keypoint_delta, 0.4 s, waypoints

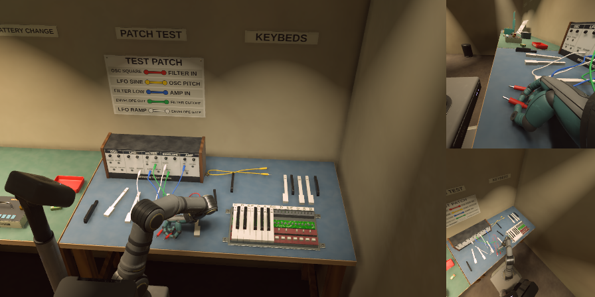R -220 1246 1134, -36 79 -50, -80 0 60, 0, tips 15 30 90, 16 46 91, 6 37 57. Base. Camera 1244, 0 58 81, 100 0 0

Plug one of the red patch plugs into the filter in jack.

R500494500503501497496501502t501513492i502487492m500501497
